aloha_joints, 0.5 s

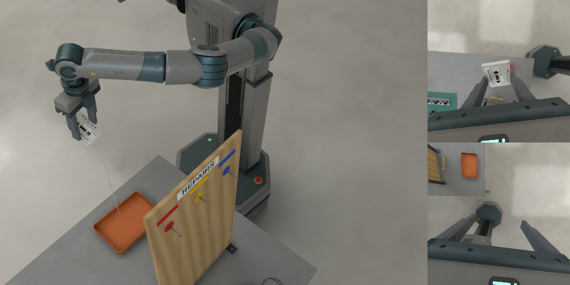R joints 151 31 -105 98 144 -102 66, 419 -144 708, 0 0 -100, 0 -100 0, 128. L joints 117 20 -106 62 118 -91 -31, 735 141 511, 4 -11 -99, -94 -34 0, 63. Torso joints 787. Base. Camera 1017 985 1423, -44 -46 -77, -73 68 1
[2.034, 0.354, -1.843, 1.079, 2.057, -1.585, -0.533, 0.49, 2.640, 0.538, -1.830, 1.710, 2.505, -1.774, 1.150, 1.00, 0.787, 0.000, 0.000, 0.000]

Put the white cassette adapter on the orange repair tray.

[2.026, 0.331, -1.843, 1.043, 2.049, -1.589, -0.539, 0.42, 2.640, 0.538, -1.829, 1.710, 2.506, -1.773, 1.150, 1.00, 0.787, 0.000, 0.000, 0.000]
